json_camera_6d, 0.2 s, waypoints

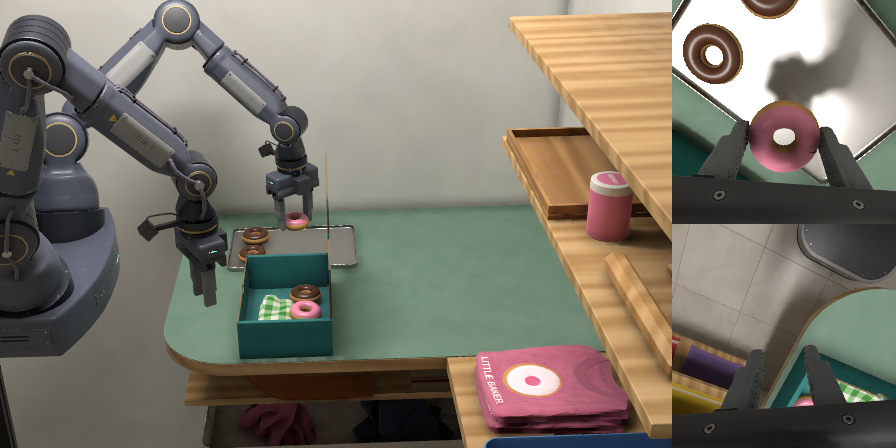R -229 121 1630, 2 90 44, -52 -37 77, 35. L -92 -9 2086, 3 90 44, 78 -29 55, 60. Base. Camera 1000, -2 -90 -44
{"right": {"position": [-0.229, 0.121, 1.630], "rotation": [-0.855, 0.246, -0.458, -0.519, -0.366, 0.772], "gripper": 0.035}, "left": {"position": [-0.092, -0.009, 2.086], "rotation": [-0.619, -0.326, 0.714, 0.784, -0.295, 0.546], "gripper": 0.060}, "base": [0.000, 0.000, 0.000]}

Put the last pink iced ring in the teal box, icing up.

{"right": {"position": [-0.229, 0.121, 1.630], "rotation": [-0.860, 0.241, -0.449, -0.509, -0.366, 0.779], "gripper": 0.035}, "left": {"position": [-0.132, 0.030, 1.961], "rotation": [-0.704, -0.292, 0.647, 0.710, -0.320, 0.627], "gripper": 0.057}, "base": [0.000, 0.000, 0.000]}
